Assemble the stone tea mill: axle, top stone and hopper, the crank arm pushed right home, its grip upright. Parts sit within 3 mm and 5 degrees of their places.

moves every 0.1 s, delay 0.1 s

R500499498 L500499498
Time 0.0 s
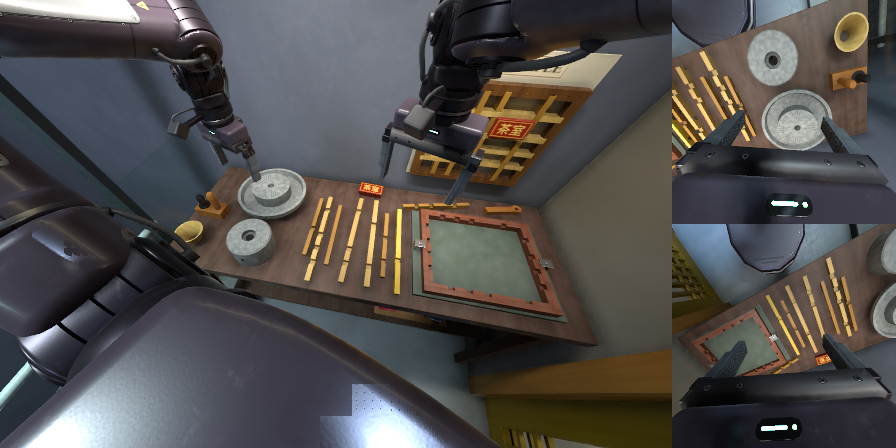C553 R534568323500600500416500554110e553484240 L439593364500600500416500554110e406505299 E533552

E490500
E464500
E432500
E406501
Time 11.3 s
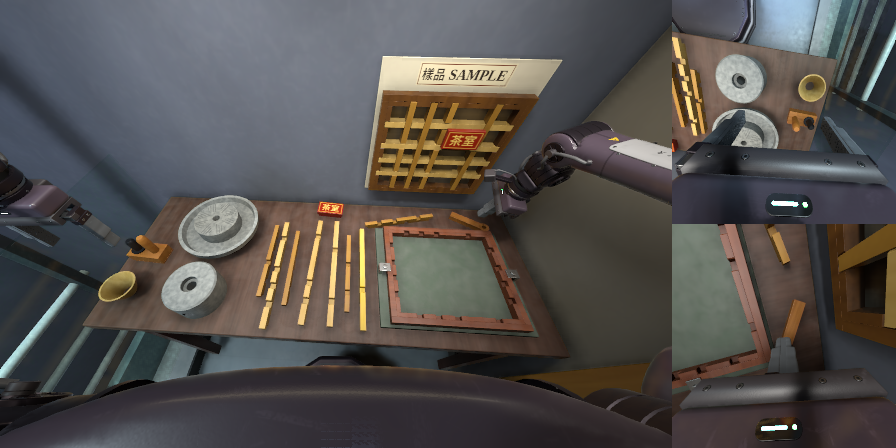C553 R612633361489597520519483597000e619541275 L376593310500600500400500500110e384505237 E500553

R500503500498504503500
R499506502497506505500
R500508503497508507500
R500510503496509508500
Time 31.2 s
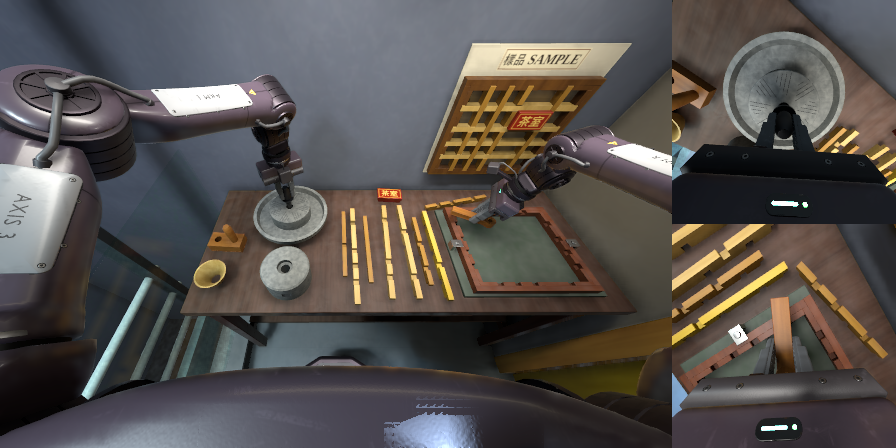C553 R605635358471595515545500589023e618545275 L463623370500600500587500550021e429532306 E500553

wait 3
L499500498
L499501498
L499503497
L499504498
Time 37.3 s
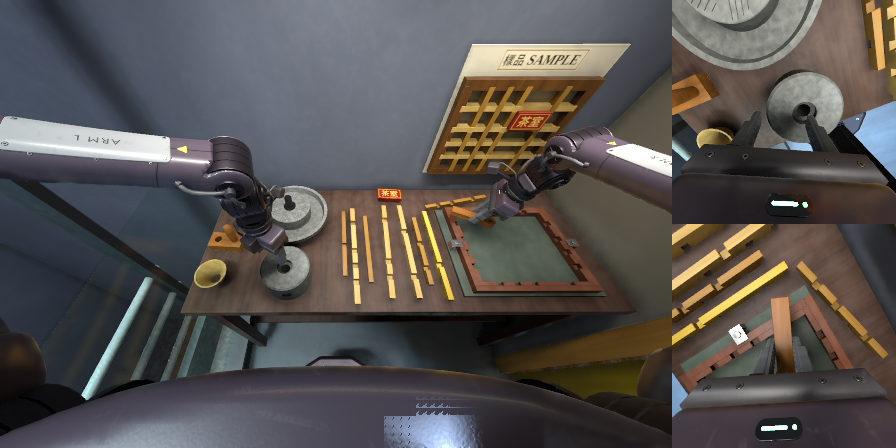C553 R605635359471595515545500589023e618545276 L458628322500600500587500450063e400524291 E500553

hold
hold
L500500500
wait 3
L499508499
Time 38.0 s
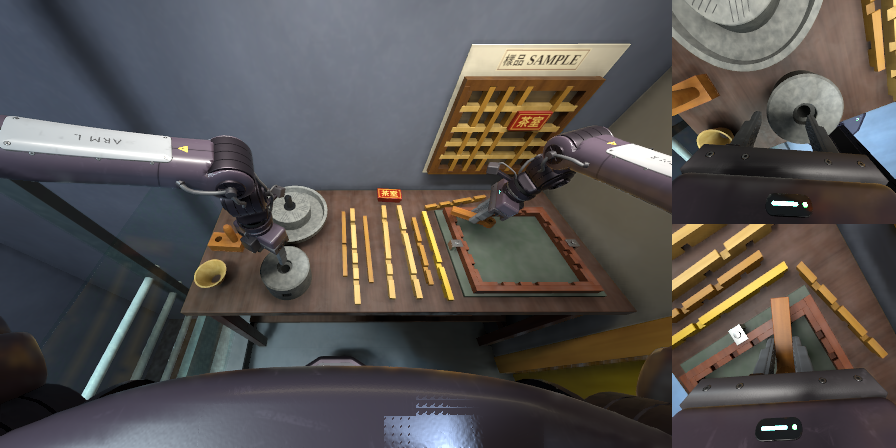C553 R605635359471595515545500589023e618545276 L458629322500600500587500450063e400524291 E500553

L499516499
L499518500
L498515500
L498509500
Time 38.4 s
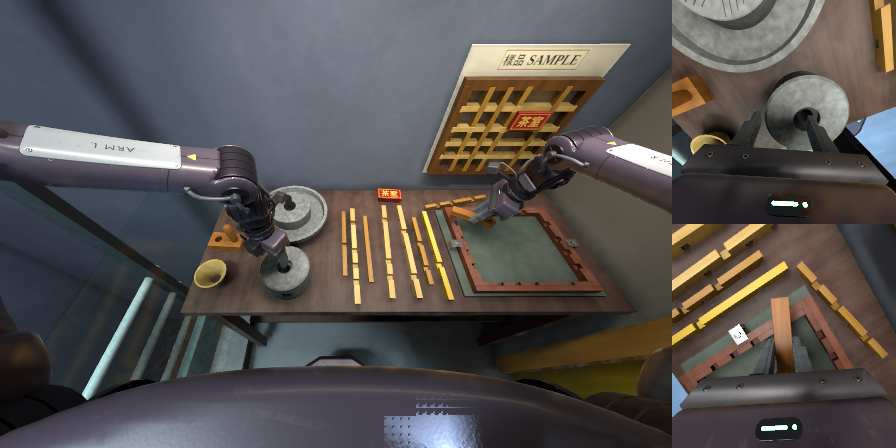C553 R605635359471595515545500589023e618545276 L458634322500600500587500450063e401527293 E500553

hold
hold
hold
L499500499
L499503499
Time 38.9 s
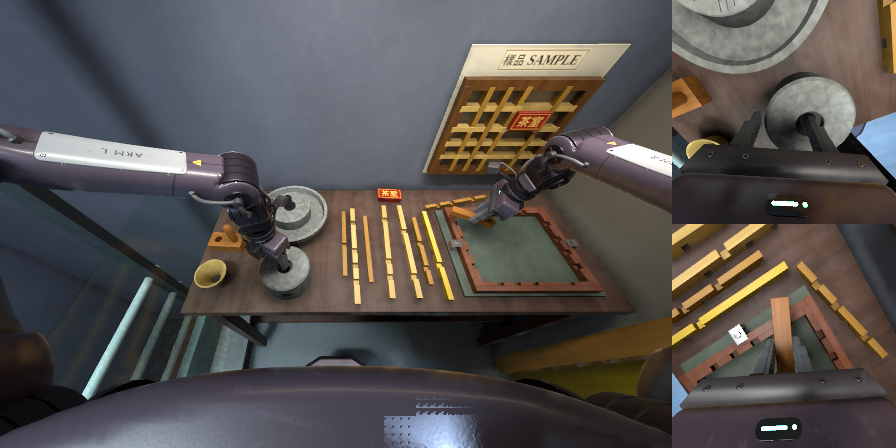C553 R605635359471595515545500589023e618545276 L458637323500600500587500450063e401529294 E500553

L499504499e498509502
L499504499e497512502
L499504499e501509503
L499505499
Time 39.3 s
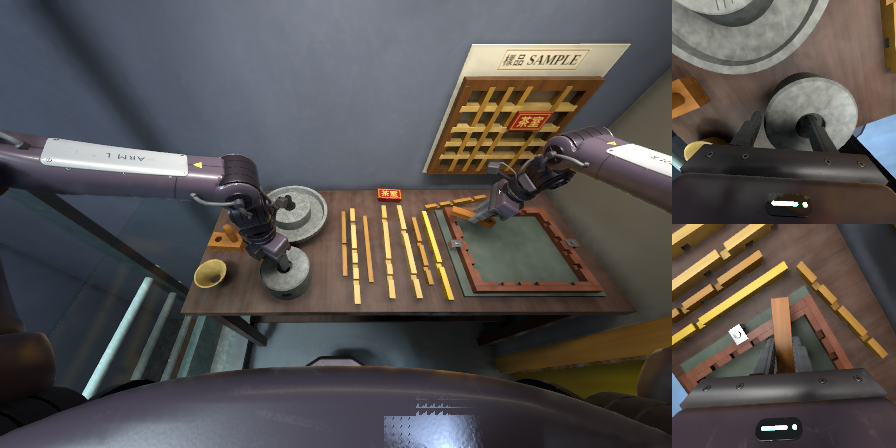C553 R605635359471595515545500589023e618545276 L458638323500600500587500450063e400532294 E500553

L499499499
hold
hold
hold
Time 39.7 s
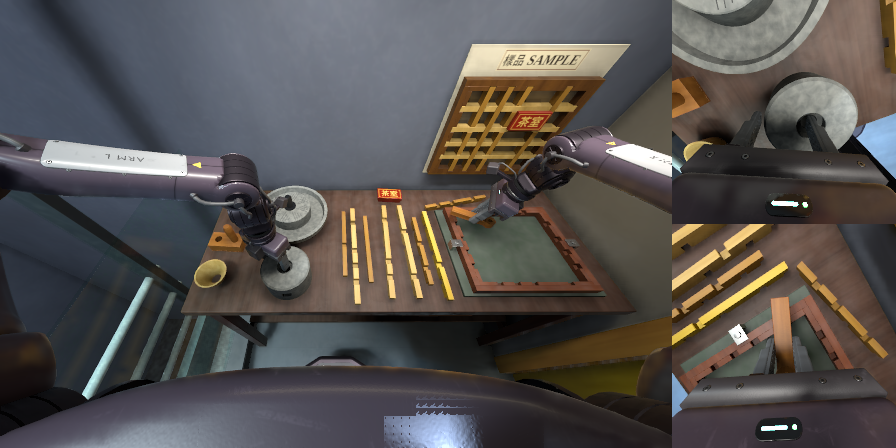C553 R605635359471595515545500589023e618545276 L458638323500600500587500450063e400532294 E500553

hold
hold
L499496499
L499494499
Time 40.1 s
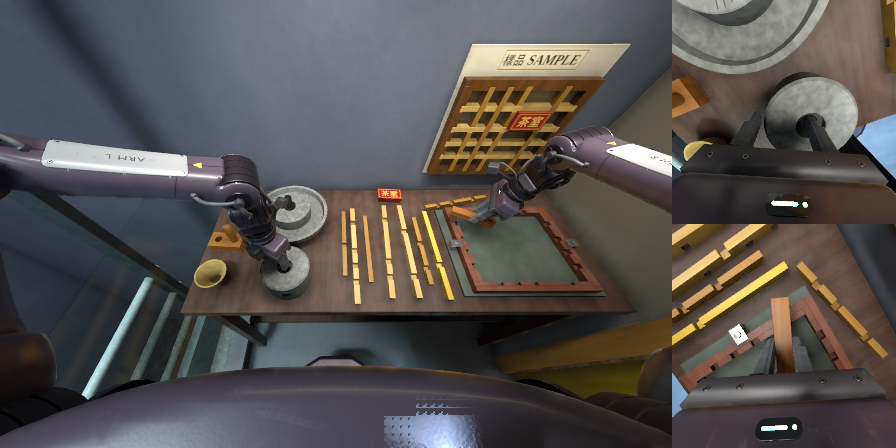C553 R605635359471595515545500589023e618545276 L458638323500600500587500450063e400532294 E500553

L500495499
hold
L499499499
hold
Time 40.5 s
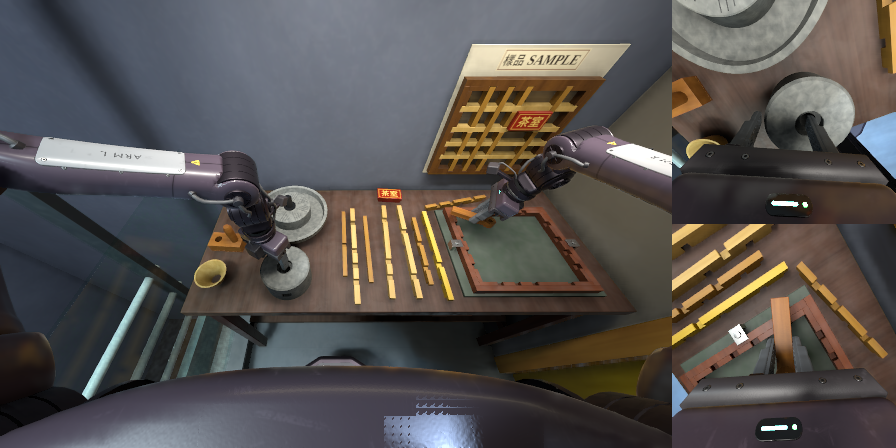C553 R605635359471595515545500589023e618545276 L458636323500600500587500450063e399531294 E500553

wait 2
L499501499
L499503498
L499504498
L499504498
L499504499
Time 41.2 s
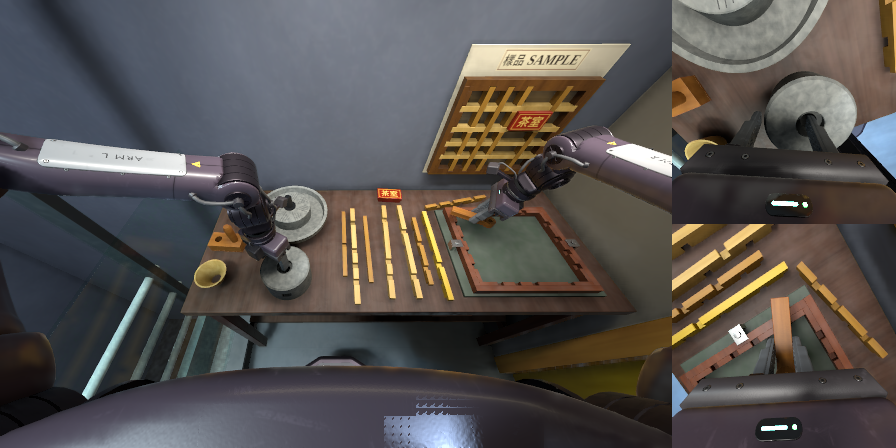C553 R605635359471595515545500589023e618545276 L458637322500600500587500450063e399532294 E500553

L499505499
L499505499
L499504499
L499504499
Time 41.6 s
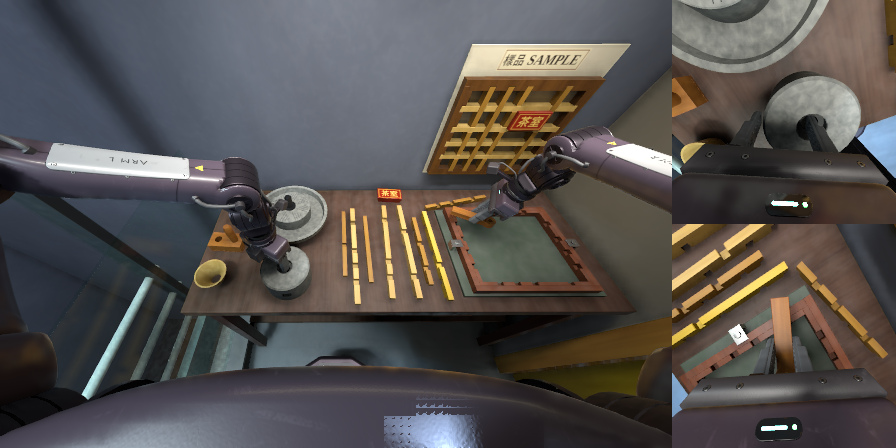C553 R605635359471595515545500589023e618545276 L458640322500600500587500450063e400533294 E500553

L499505499
L499504499
hold
hold
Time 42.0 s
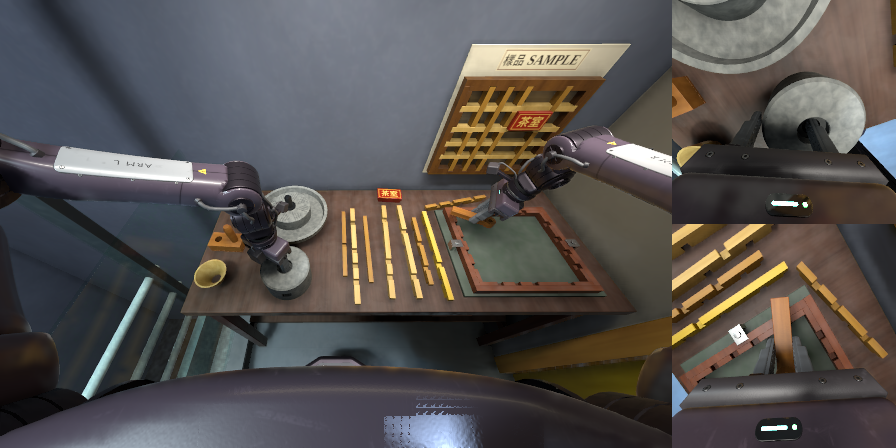C553 R605635359471595515545500589023e618545276 L458642322500600500587500450063e400534295 E500553

hold
L499499499500501500460
L500499499500501500460
L500499499500500500460
L499500499500500500460
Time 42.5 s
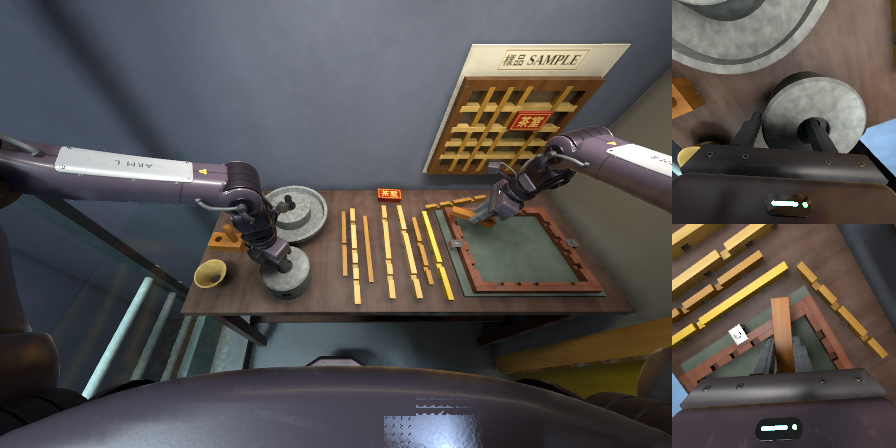C553 R605635359471595515545500589023e618545276 L458642322500600500586500449060e400534295 E500553

L499500499500500500490
L499500499500500500490
L499500499500500500490
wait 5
L499493499
L499487499
L500481499
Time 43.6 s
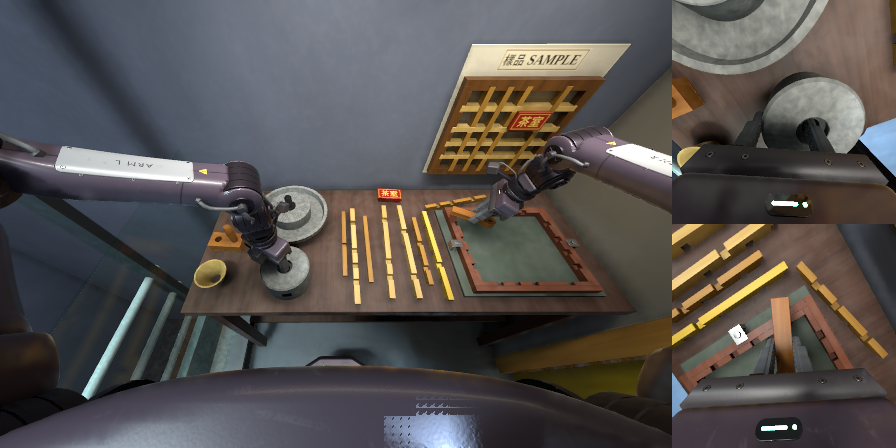C553 R605635358471595515545500589023e618545276 L458642322500600500586500450058e400534295 E500553

L502477500
L502481499
L502477499
hold
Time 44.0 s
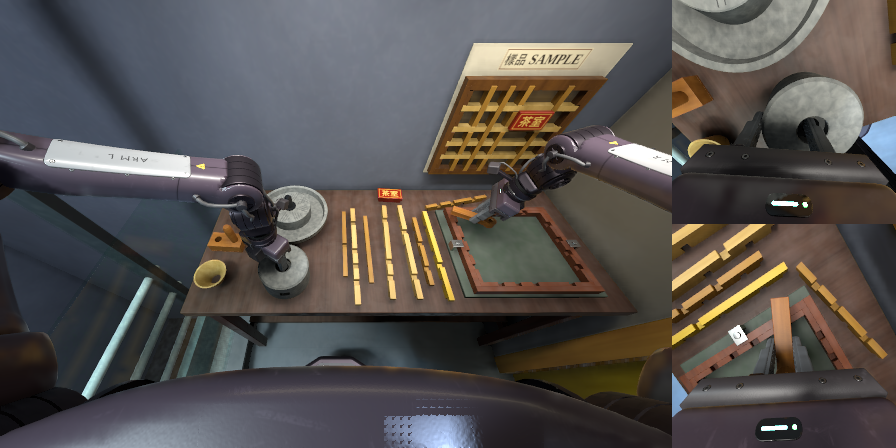C553 R605635358471595515545500589023e619545275 L458638322497600501586503449058e401532294 E500553

hold
hold
hold
hold
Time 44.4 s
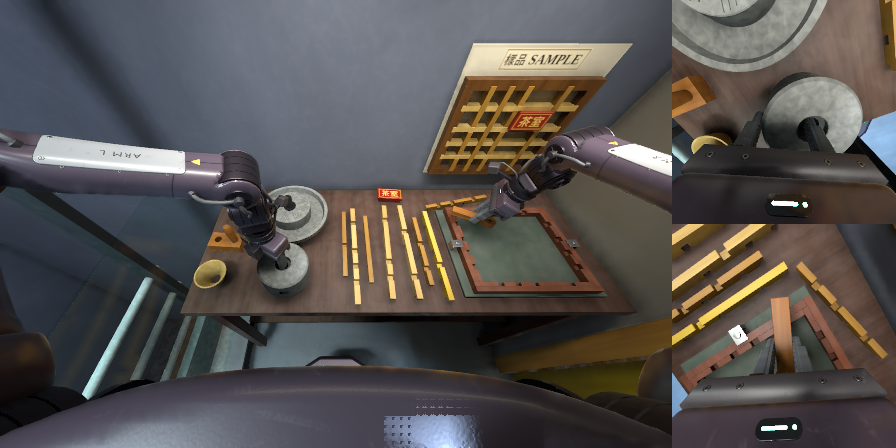C553 R605635358471595515545500589023e619545275 L458635322497600501586503449058e400531293 E500553

hold
L502491498
hold
hold
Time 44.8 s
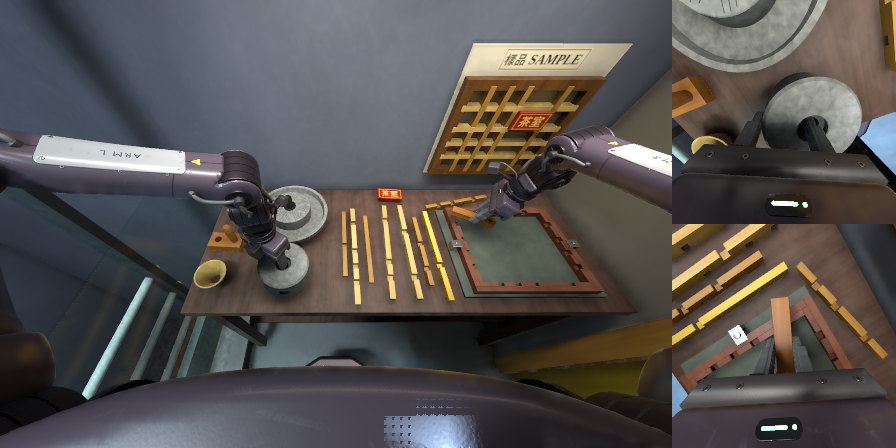C553 R605635358471595515545500589023e619545275 L458635322498600501586503449058e400531293 E500553

hold
hold
hold
hold
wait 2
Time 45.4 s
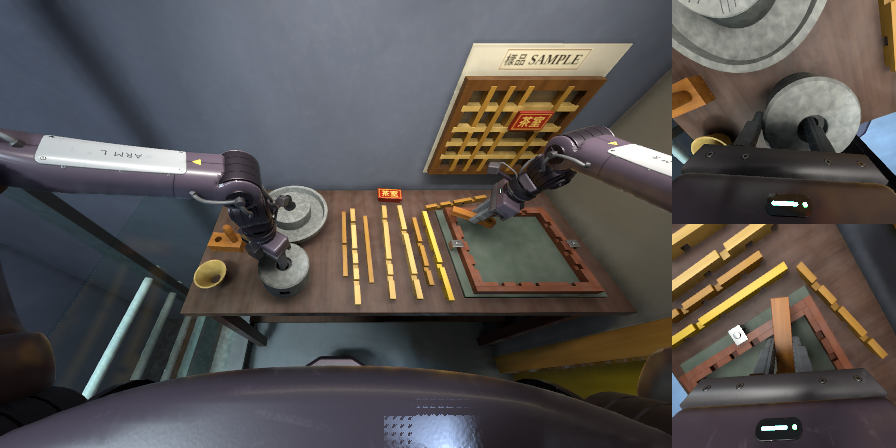C553 R605635358471595515545500589023e619545275 L458635322498600501586503449058e400531293 E500553

hold
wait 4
L501494497e498498498
L501497497e499500499
L501499498e498502499
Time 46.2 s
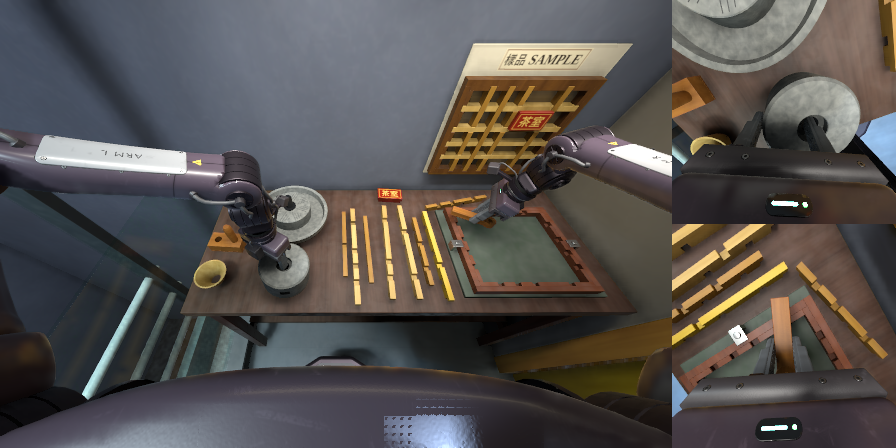C553 R605635358471595515545500589023e619545275 L458636322498600501586503449058e401531293 E500553

L501499499498500496500e498503499
L500499498
L500499497498500496500
L500497497
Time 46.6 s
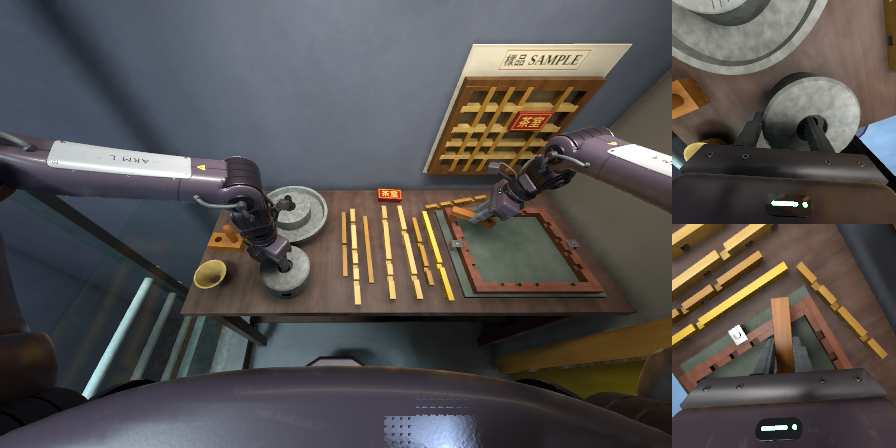C553 R605635358471595515545500589023e619545275 L458639322499600500586501449057e401532294 E500553

hold
hold
L500490499499500499500
hold
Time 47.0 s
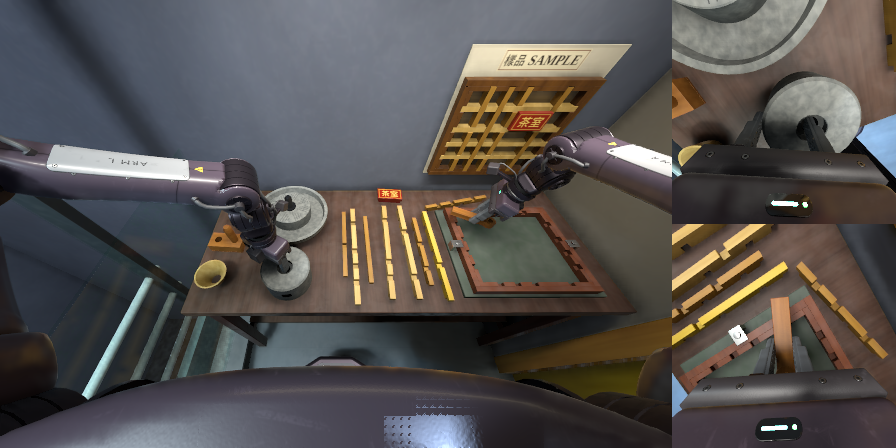C553 R605635358471595515545500589023e619545275 L458640322502600499586498449057e400533293 E500553

hold
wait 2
L500490498
hold
hold
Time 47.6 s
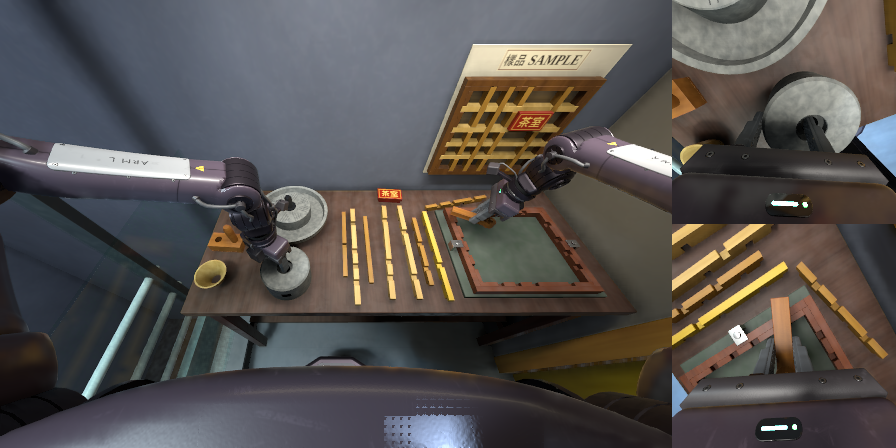C553 R605635358471595515545500589023e619545275 L458640322501600499586499449057e400533294 E500553

L500491499499500498500
L500500499500500500510
L500500498500500500506
hold
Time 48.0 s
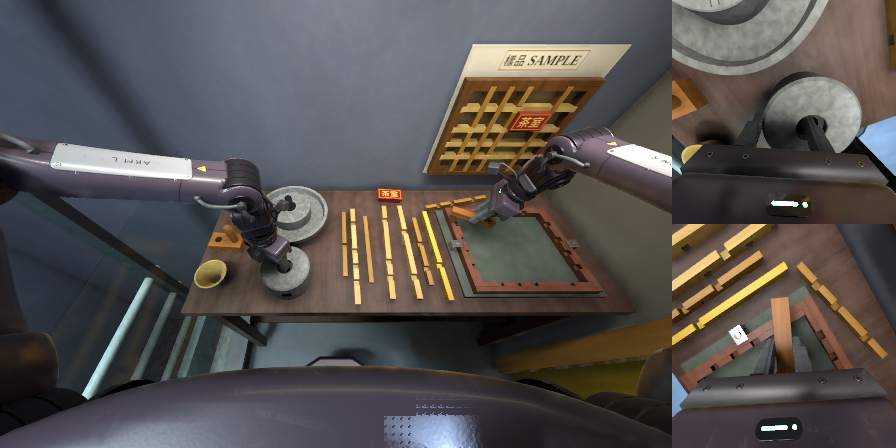C553 R605635358471595515545500589023e619545275 L458640322500600500586500449057e401533294 E500553

hold
hold
L498501498
hold
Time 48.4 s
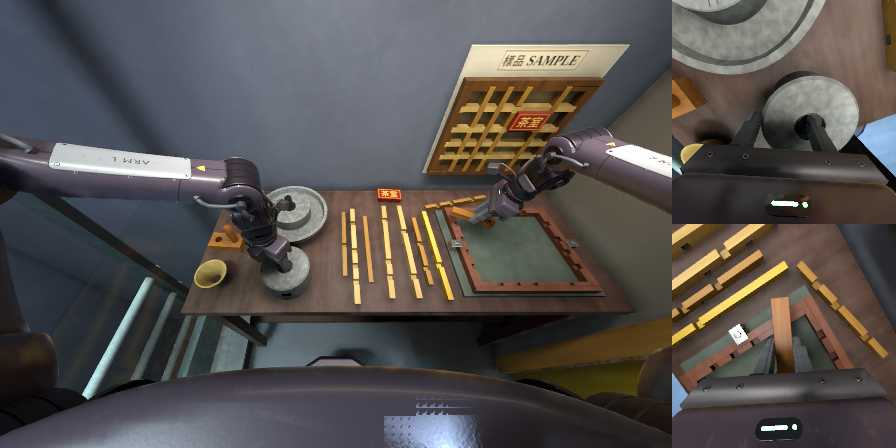C553 R605635359471595515545500589023e618545276 L458640322500600499586499449063e400533295 E500553

hold
hold
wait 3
L498499499
hold
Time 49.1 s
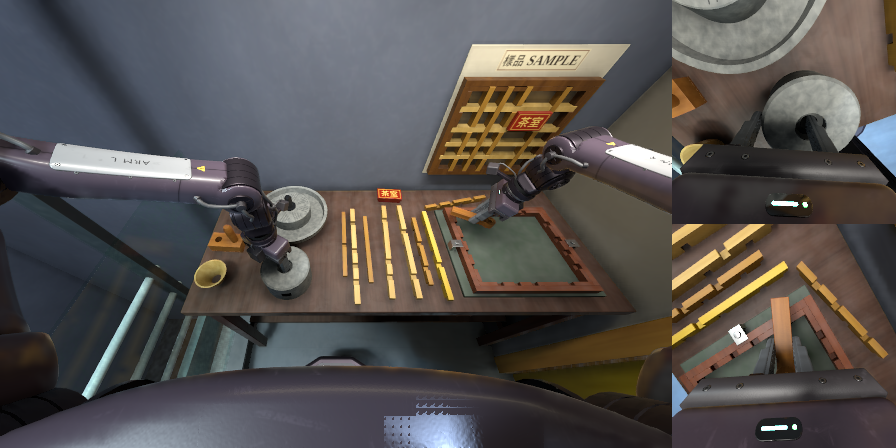C553 R605635359471595515545500589023e618545276 L458640322500600499586499449063e400533294 E500553

hold
hold
R506499495500502500500
R514501490500503500500
R522503484500505500500
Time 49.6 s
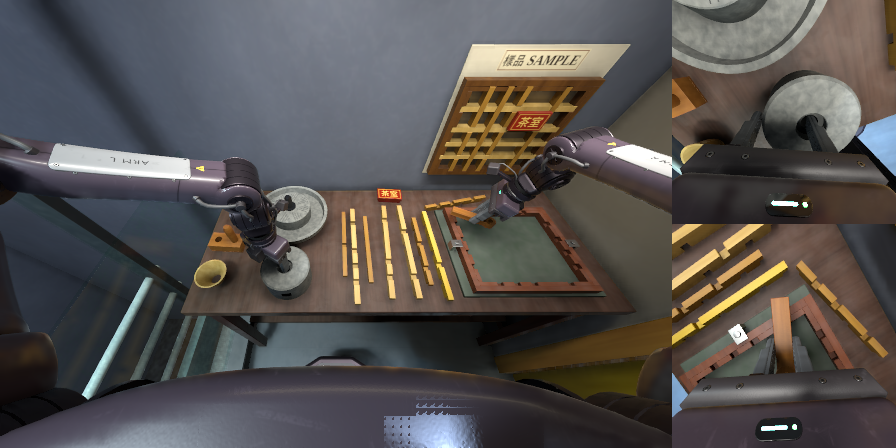C553 R606635358471595515546500589023e619545275 L458640322500600499586499449063e400533294 E500553

R527505481500507500500
R528508480500508500500
R526512482500507500500
R518516487500505500500
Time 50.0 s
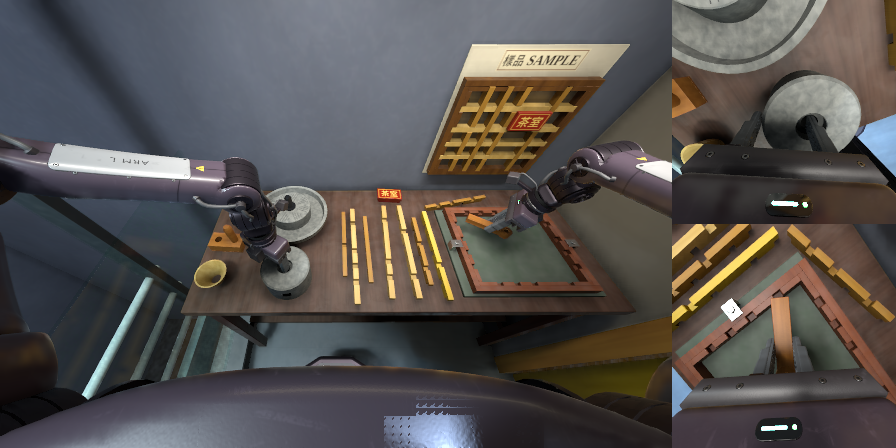C553 R617638351472595517555500584023e623547268 L458640322500600499586499449063e400533294 E500553

R511520492
R504519496
R500515498
R499507499
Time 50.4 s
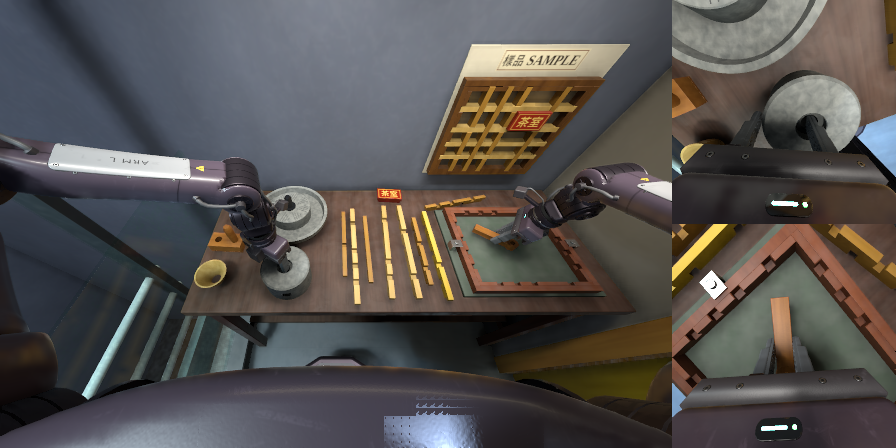C553 R623647347473595518558501581023e624550266 L458640322500600499586499449063e400533294 E500553

hold
hold
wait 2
R498498499
hold
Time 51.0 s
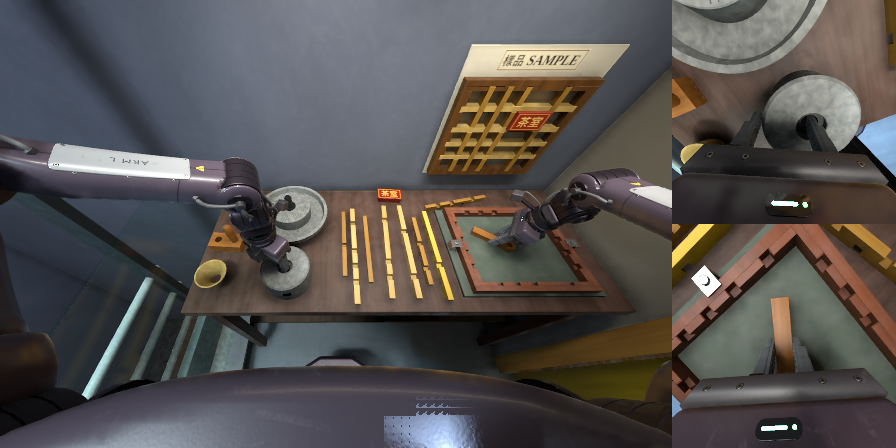C553 R623649347473595519558501581023e624551267 L458640322500600499586499449063e400533294 E500553

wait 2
R499499499
R499500499
R498502499
R499503499
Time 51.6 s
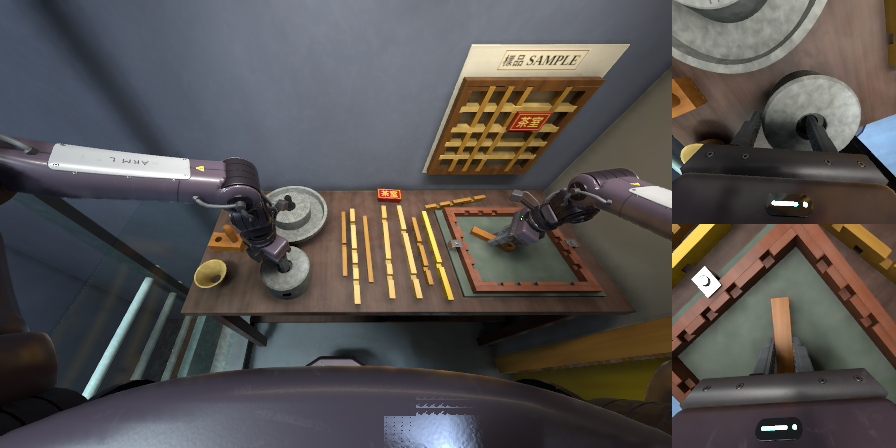C553 R623649347473595519558501581023e623551267 L458640322500600499586499449063e400533294 E500553

R499503499
R499499499
hold
hold
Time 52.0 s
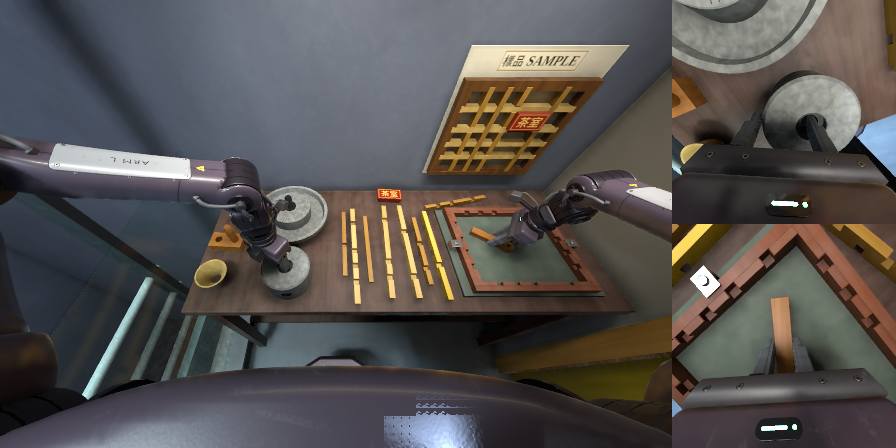C553 R623650348473595519558500581023e624551268 L458640322500600499586499449063e400533295 E500553

hold
hold
hold
R499499499500500500517
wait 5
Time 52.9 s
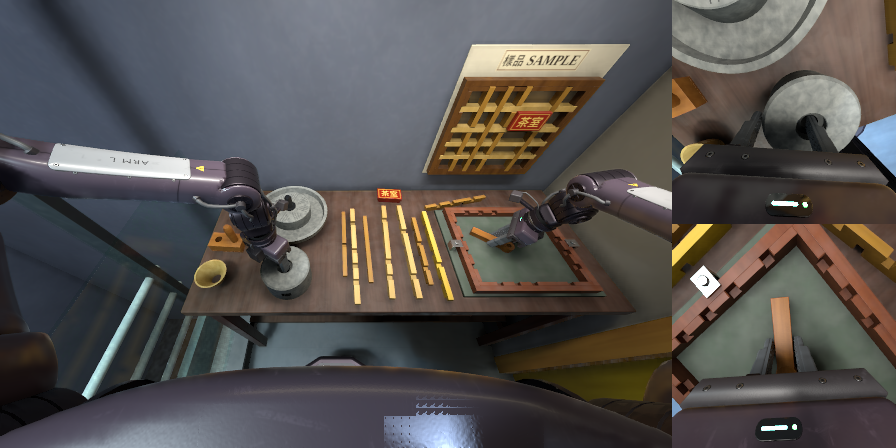C553 R623650347473595518558501581036e623551267 L458640322500600499586499449063e400533294 E500553

hold
hold
R499487499 L499495499
R497475498500500500540 L499490499
R488464496500500500540 L499489499
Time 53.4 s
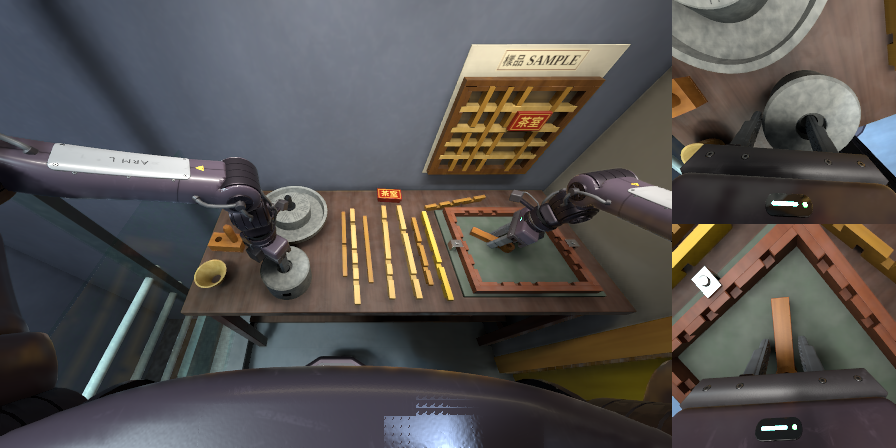C553 R623648347473595518558501581040e624550267 L458639322500600499586499449063e399533294 E500553

R477460494500499501540 L499491499
R458467490501498503540 L499491499
R443478486502496505540 L499490499500500499497
R436486484502495507537 L499488499
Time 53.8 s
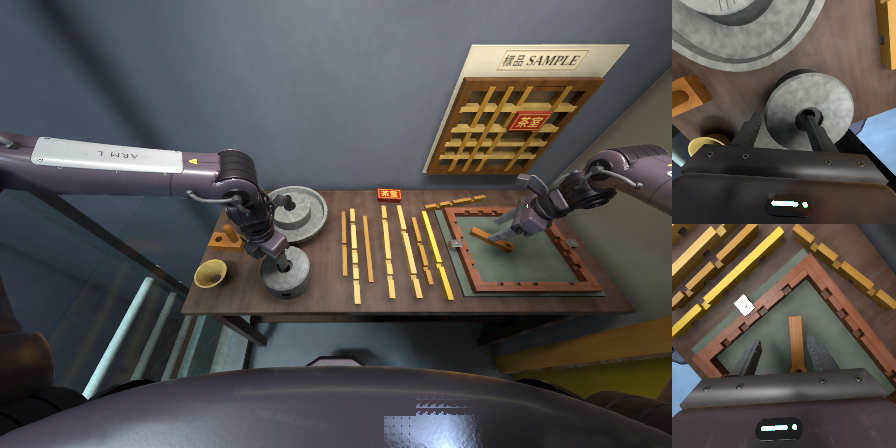C553 R613633345471594519557501582073e627547260 L458635322500600499586499449063e399531293 E500553

R434490484502495509500 L499488498500499500500
R433492484503495509500 L499490498500497500500
R433493484503494509500 L498492499500496500500
R433493484503494509500e500499501 L498494499500495500500
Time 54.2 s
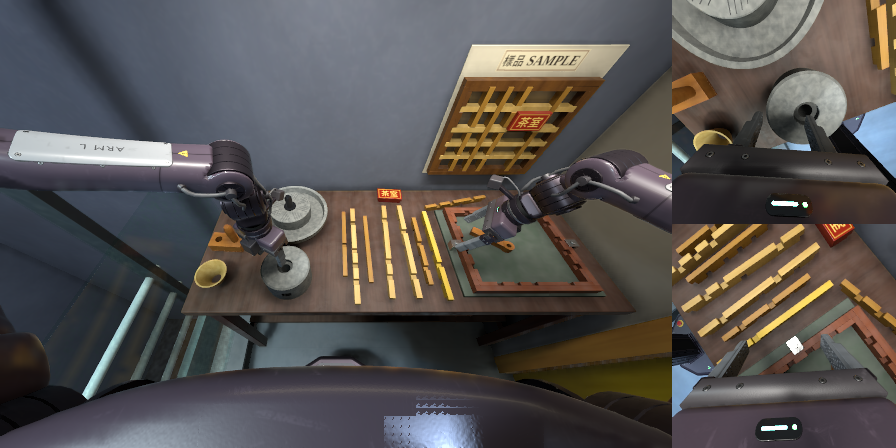C553 R585628339459589520551504586110e629549253 L458630322501600499587499451060e397529291 E500553

R433492485503495509500e498498506 L498495498500494500500
R433491485504495509500e499499508 L497494498500493500500
R434492484504495509500 L497494498500493501500
R434492484504495509500 L498494498500494501500
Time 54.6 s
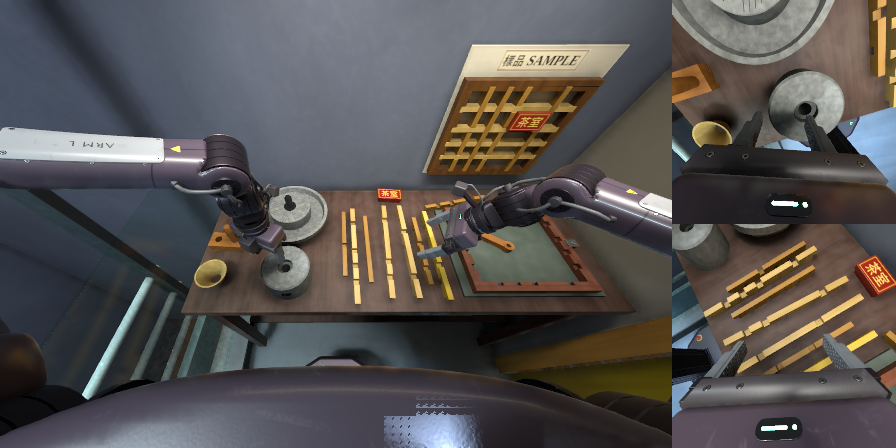C553 R556625332447582520543505590110e628548254 L457628322501600499591499459060e396528290 E500553

R434492484504495509500 L498494498500495500500
R434492484505495508500 L498495499500495500500
R434492484505495508500 L498496499500495500500
R434491484505496509500e485502534 L498497499500495500500
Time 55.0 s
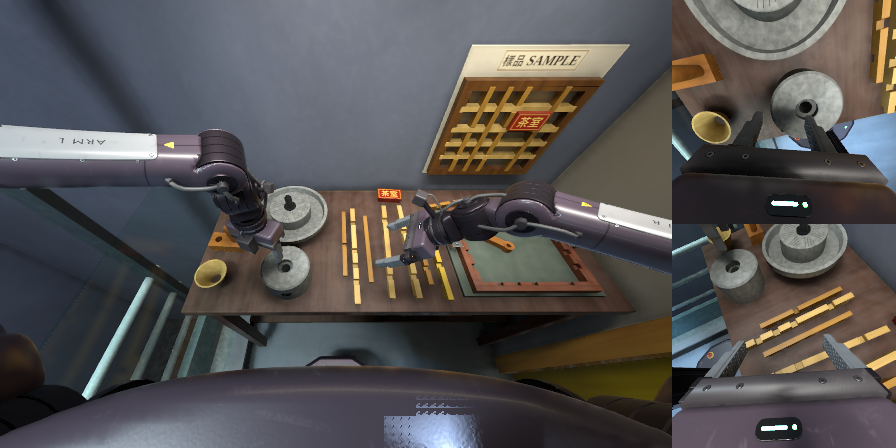C553 R527622326436574521535504594110e626549263 L456626321500600499594500467060e396528289 E500553

R434492484505496509500 L499498498501496500500
R435494484505496508500 L499500498501497500500
R436498485504496507500 L499502498500498500500
R444507487503497506500 L499505498
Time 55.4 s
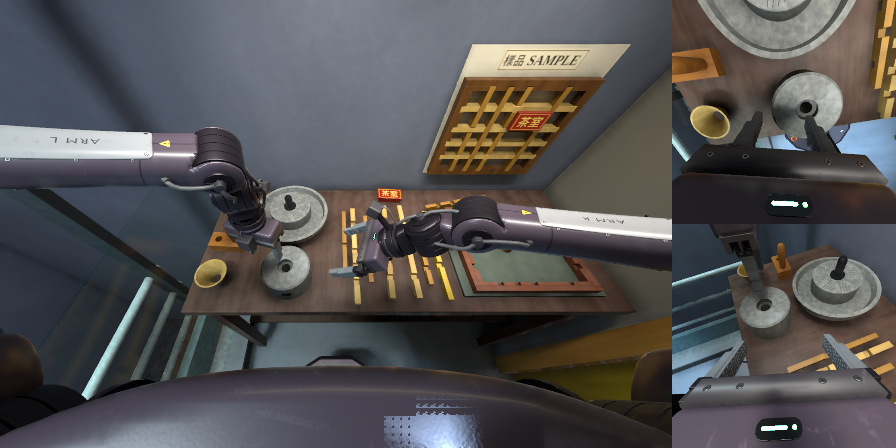C553 R498619319426563521529502596110e617552279 L456625321500600500596500473060e395528289 E500553

R456517490503499504500e468518531 L499506499
R475522494 L500504499
R492521497 L501502499
R500513499 L501501499
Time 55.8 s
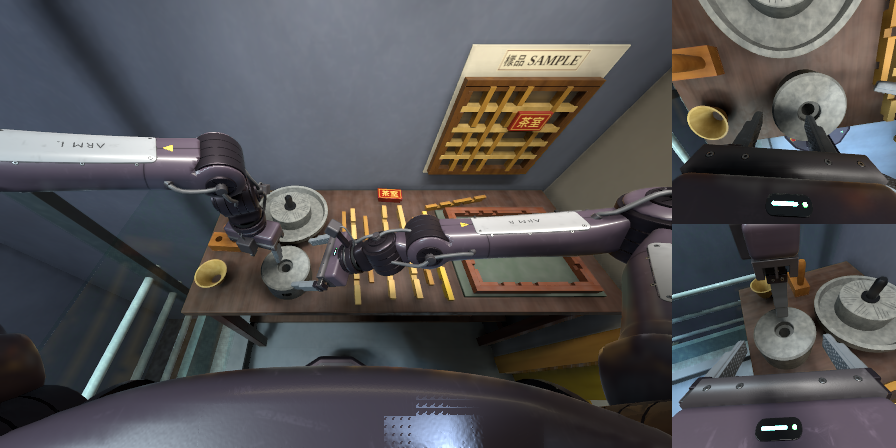C553 R479624314422558521526500597110e605559291 L456627321500600499597500474060e396529289 E500553

hold
hold
hold
hold
hold
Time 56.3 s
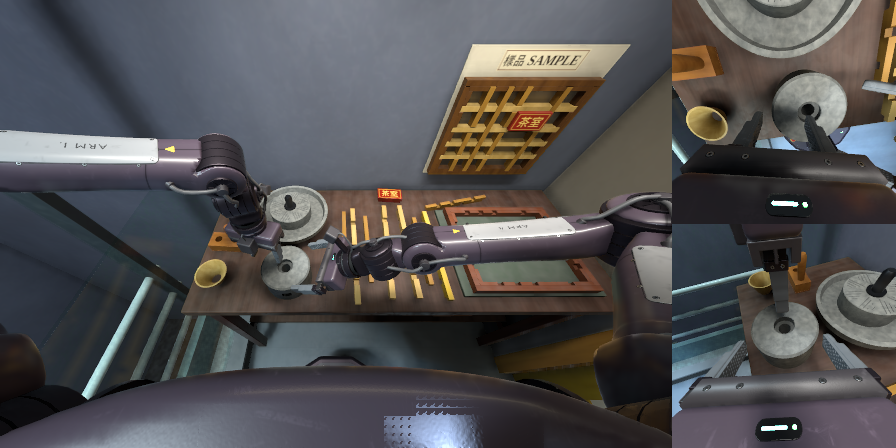C553 R479628314422558522526500596110e604561292 L456627321500600500596500474060e396529289 E500553

hold
R501500500 L502499499
hold
R501500500
hold
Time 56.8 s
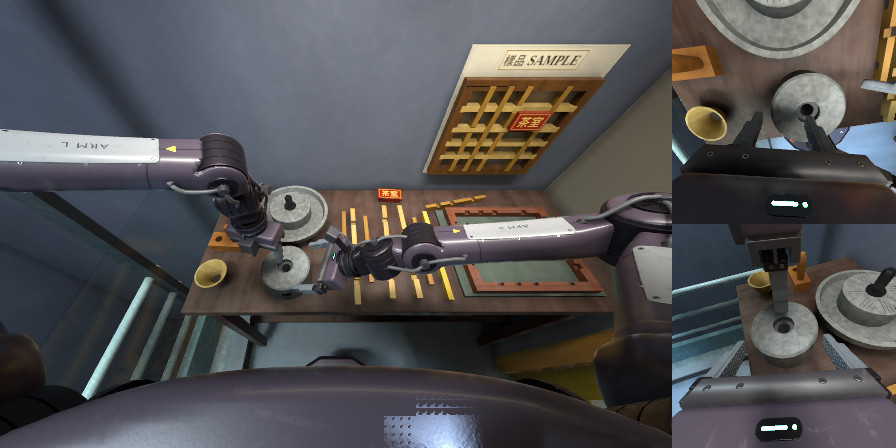C553 R479628314422558522526500596110e604561292 L456627321500600500597500474060e396529290 E500553

hold
R501508499 L500510499
R501516499 L501520498e505507507
R499521499 L501522499e506508508
R496520500 L501519499e505508507
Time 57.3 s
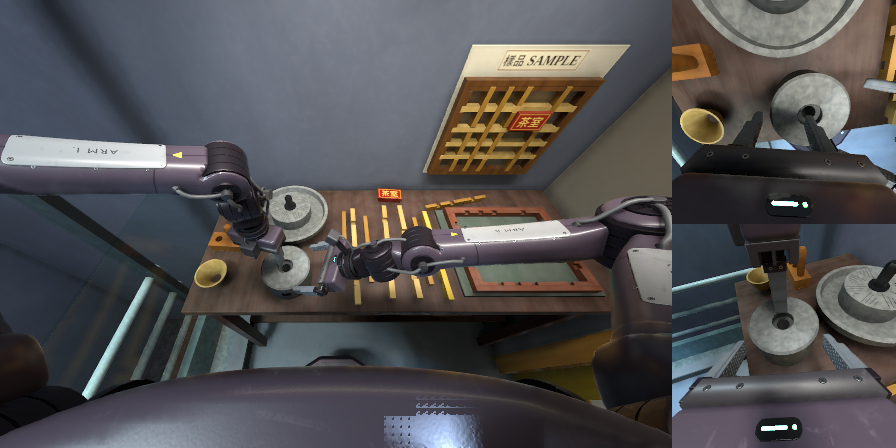C553 R479632315422558522526500596110e604563292 L456632321500600499596500474060e397531291 E500553

R494516501 L501513499
R493509501 L500506499
R495503500500500500500 L500501499
hold
